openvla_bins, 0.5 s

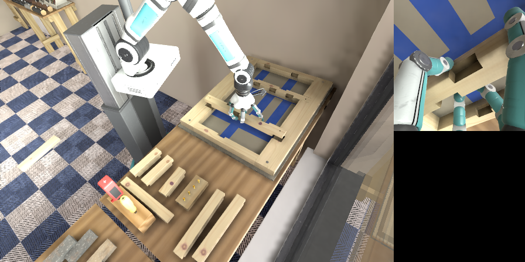R 215 -72 1095, 11 63 77, -62 65 -43, 36, tips 0 -27 146, 90 -31 145, 15 21 146, -15 21 146, -90 -30 145. Base. Camera 900, -11 -63 -77

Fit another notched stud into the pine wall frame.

129 132 131 126 127 127 33 128 128 128 128 128 128 128 128 128 128 128 128 128 128 128 128 128 128
